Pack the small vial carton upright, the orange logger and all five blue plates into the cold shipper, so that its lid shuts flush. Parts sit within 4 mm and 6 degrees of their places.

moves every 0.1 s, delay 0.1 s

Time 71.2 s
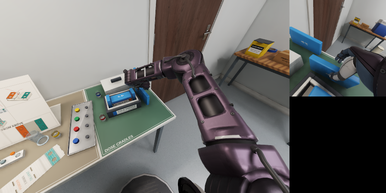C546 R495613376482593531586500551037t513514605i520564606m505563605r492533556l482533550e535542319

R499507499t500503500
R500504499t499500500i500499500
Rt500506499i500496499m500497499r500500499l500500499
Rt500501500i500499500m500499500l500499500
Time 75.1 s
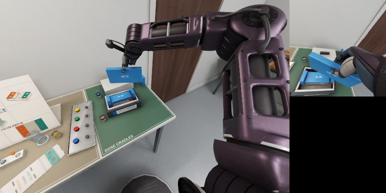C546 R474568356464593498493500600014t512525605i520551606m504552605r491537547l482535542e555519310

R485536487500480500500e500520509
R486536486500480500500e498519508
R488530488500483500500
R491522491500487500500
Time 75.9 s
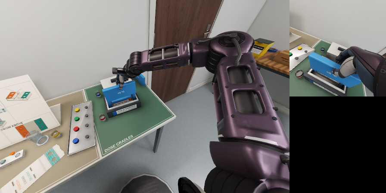C546 R467586350467593486460500592014t512525605i520551606m504552605r491537547l482535542e554529314

hold
hold
hold
R500504499500501501500
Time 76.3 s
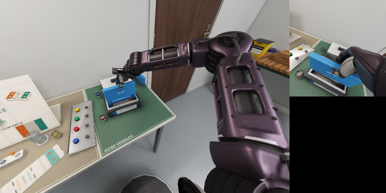C546 R467586350467593486460500592014t512525605i520551606m504552605r491537547l482535542e554529315

R500509498
R499514498500501498500
R497516499502501495500
R496517499503501493500
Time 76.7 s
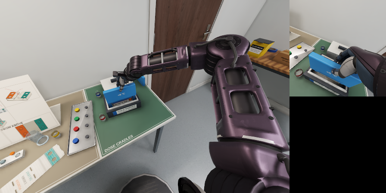C546 R467591350469594487462500592014t512525605i520551606m504552605r491537547l482535542e552531316

R495517498503500493500
R497514498502500495500e488503503
R498512498e493503502
R498509498
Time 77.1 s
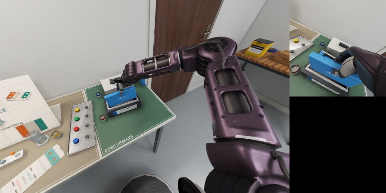C546 R466598350475596489462500592014t512525605i520551606m504552605r491537547l482535542e548533317

R496507497
R495505497
R496505497500500501500
R500507498499500503500
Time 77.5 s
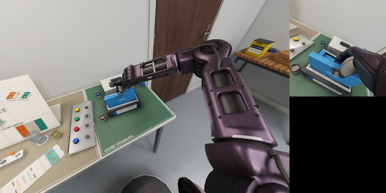C546 R465600349475596489462500592014t512525605i520551606m504552605r491537547l482535542e547534317

R504510500498500505500
R506514501497500506500
R506516502497500506500
R504518501498500505500
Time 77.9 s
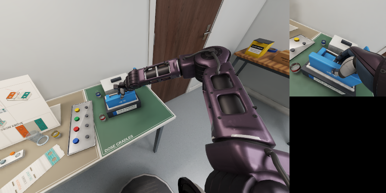C546 R466605350469594486462501592014t512525605i520551606m504552605r491537547l482535542e549539318

R502517500
R500511498
R499504498
hold
